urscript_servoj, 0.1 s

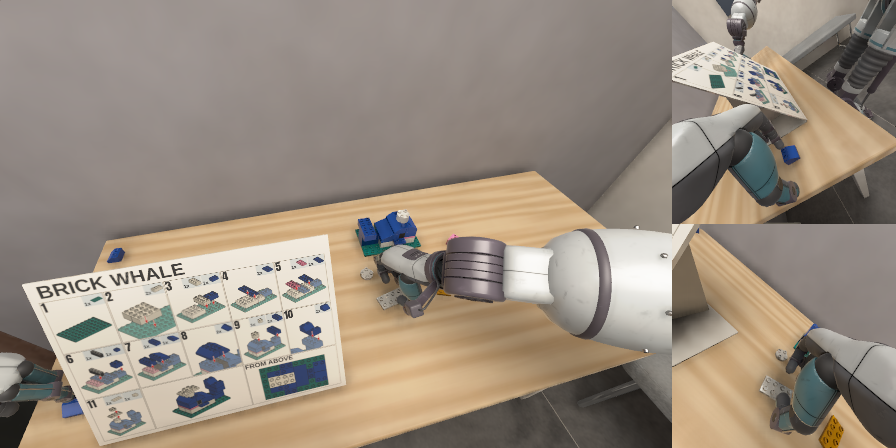R joints 108 50 -104 129 37 -54 59, 570 -52 35, -1 0 -100, 80 60 -1, 22, tips 24 28 133, 25 88 135, 8 54 93. L joints 110 128 -110 127 119 -54 -87, 239 526 54, 1 1 -100, -41 91 1, 41, tips 21 -16 153, 22 -100 154, 9 -55 93. Torso joints 402. Base. Head 11 46. Camera 226 15 594, 68 13 -72, 19 -98 0
servoj([1.8837, 0.8803, -1.8150, 2.2597, 0.6527, -0.9451, 1.0292]) # right
rq_move(207) # right
set_thumb([0.024, 0.028, 0.133]) # right
set_index([0.025, 0.088, 0.135]) # right
set_middle([0.008, 0.054, 0.093]) # right
servoj([1.9138, 2.2290, -1.9204, 2.2178, 2.0764, -0.9391, -1.5223]) # left
rq_move(167) # left
set_thumb([0.021, -0.016, 0.153]) # left
set_index([0.022, -0.100, 0.154]) # left
set_middle([0.009, -0.055, 0.093]) # left
set_torso([0.402])
set_base([0.000, 0.000, 0.0000])
set_head([0.1886, 0.8068])

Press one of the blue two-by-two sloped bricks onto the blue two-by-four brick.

set_index([0.025, 0.088, 0.136]) # right
servoj([1.9040, 2.2110, -1.9276, 2.2358, 2.0605, -0.9163, -1.4985]) # left
rq_move(168) # left
set_index([0.021, -0.100, 0.154]) # left
set_middle([0.009, -0.054, 0.092]) # left
set_base([0.000, 0.000, 0.0001])
set_head([0.1863, 0.8084])
